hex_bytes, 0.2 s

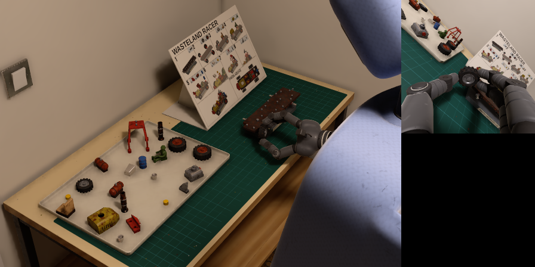R 200 1065 1445, -82 23 52, 27 -65 71, 39, tips 0 -32 176, 15 30 178, -15 30 178. Base. Camera 1151, -1 59 80, 100 1 0

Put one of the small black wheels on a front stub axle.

63B8C17916DB7889E1D66800800800800800800800800800800800800
